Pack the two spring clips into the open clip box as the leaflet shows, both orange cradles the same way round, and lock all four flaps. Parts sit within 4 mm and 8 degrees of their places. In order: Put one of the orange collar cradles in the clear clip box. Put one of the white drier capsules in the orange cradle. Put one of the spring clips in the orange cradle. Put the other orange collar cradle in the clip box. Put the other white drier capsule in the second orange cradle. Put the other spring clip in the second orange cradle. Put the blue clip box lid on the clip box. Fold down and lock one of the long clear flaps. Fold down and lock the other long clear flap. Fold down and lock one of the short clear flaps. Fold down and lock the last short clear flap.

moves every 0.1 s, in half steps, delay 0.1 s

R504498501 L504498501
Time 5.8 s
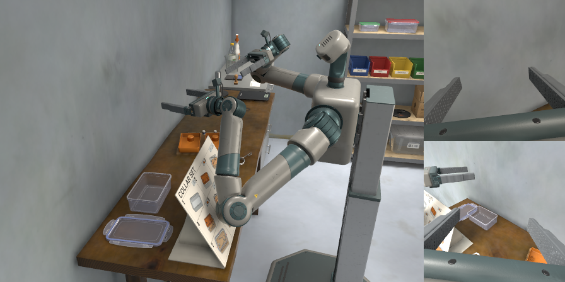C527 R522623649419536453456517588128e566649746 L464628586421508561561491579128e517693499

R504496501 L504494501
R504486501e500492500 L504486501e500490502
R504472501e500480500 L504472501e500476502
R504458501e500464500 L504456501e500462502
R504444501e500452500 L504444501e497448504
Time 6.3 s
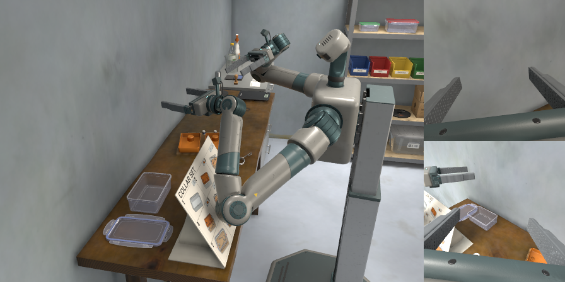C527 R522621649419536453456517588128e566648746 L464626586421508561561491579128e516692499

R504432501e500442500 L504432501e493438505
R504434501e500442500 L502434500e495438505
R502436500e500444500 L502436500e495440503
R502444500e500452500 L504444501e500448502
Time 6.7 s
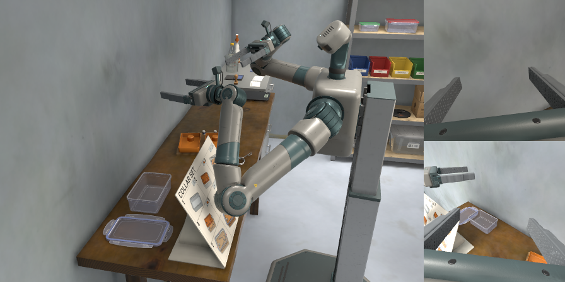C527 R522611648419536453456517588128e566638746 L464616586421508561561491579128e516682499

R502444500e502452500 L504444501e500448502
R504444501e502452500 L504444501e500448502
R504446501e502454502 L504444503e500450502
R504446501e502454502 L504444503e500450502
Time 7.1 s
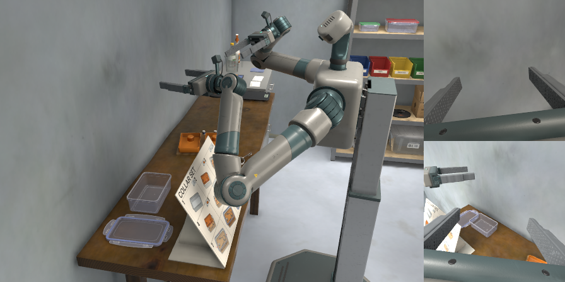C527 R522602648419536453456517588128e566629746 L464607586421508561561491579128e516673499

R504446503e502454502 L504444501e499450504
R504446503e502454500 L504446501e500450502
R504448501e500454500 L504446501e500452502
R504444501e500452500 L504444501e500448502
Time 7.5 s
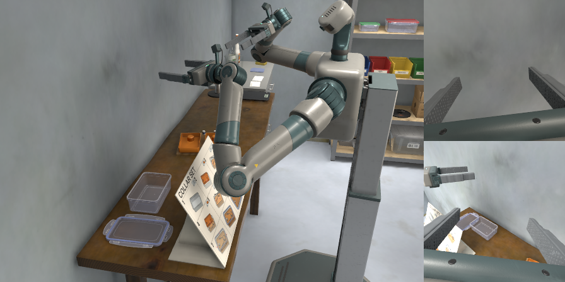C527 R522593649419536453456517588128e566620746 L464599586421508561561491579128e516664499

R504444501e500452500 L504444501e500448502
R504444501e502452500 L504444501e500450502
R504450501e502456502 L504450501e502454502
R504460501e504464503 L504458501e508462501
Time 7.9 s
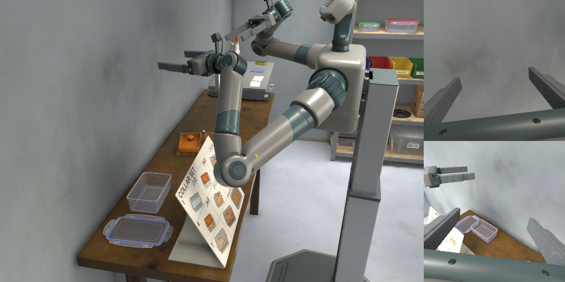C527 R522585649419536453456517588128e566611746 L464590586421508561561491579128e516655499

R504474501 L504472501e508476499
Le504490503
hold
hold
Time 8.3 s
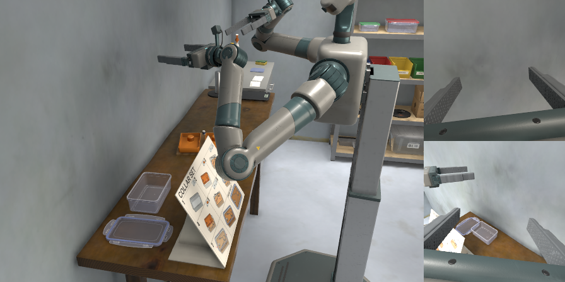C527 R522580649419536453456517588128e566606746 L464585586421508561561491579128e517650498

hold
B501505501
B501514503
L501498496 B502523504
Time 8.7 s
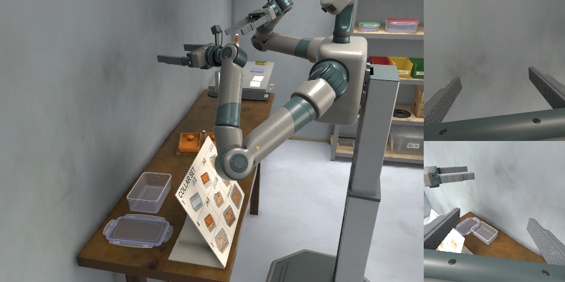C527 R522580648419536453456517588128e566606745 L464585586421508561561491579128e516650498

B503532506
B504541508
B505548510
B505554511
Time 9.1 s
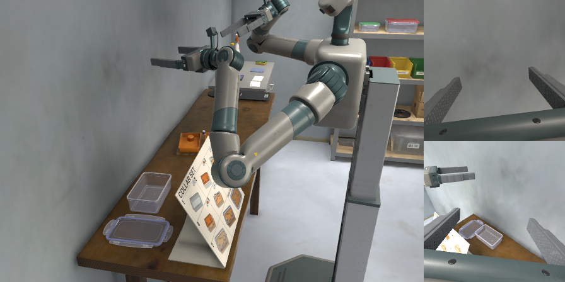C527 R515579634420536452455517587128e557606732 L458584571420508560559491580128e513650484

B505559512
B505562512
B506564512
B506565513
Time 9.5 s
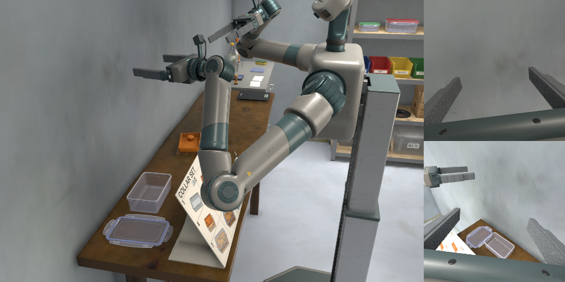C527 R503579607422536449452517586128e542606706 L449585541418508557556491582128e506650456

B506564513
B505562512
B505558512
B505553511
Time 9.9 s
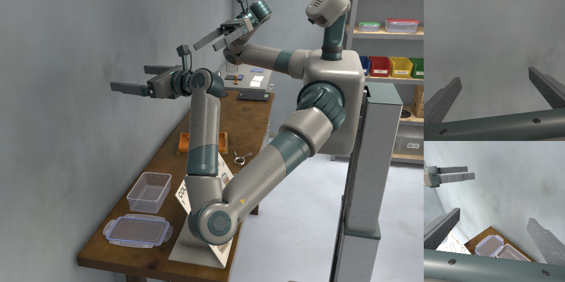C527 R491580575424536446448517584128e527606677 L439585507416508554553490584128e500650426

B505546509
B504539507
B503530506
B502521505
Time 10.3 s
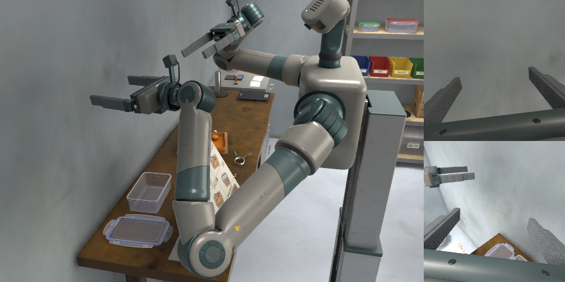C527 R484579552425536444446517583128e516606655 L433585483415508551551490586128e496650404

B501512503
hold
hold
hold
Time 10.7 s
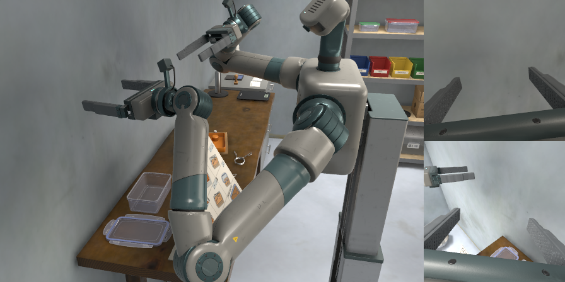C527 R481579545426536443445517582128e513606649 L432585475414508551550490586128e495650397

hold
R501498494
hold
hold
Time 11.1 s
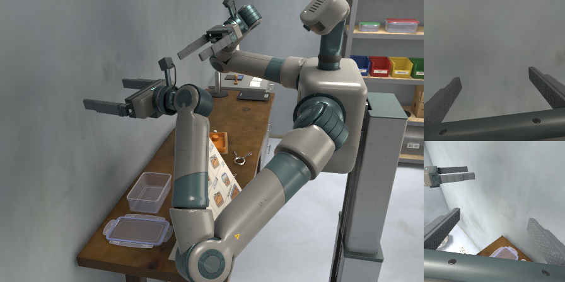C527 R482579546426536443445517582128e513606648 L432585477414508550550491586128e496650397

hold
hold
hold
R499502504
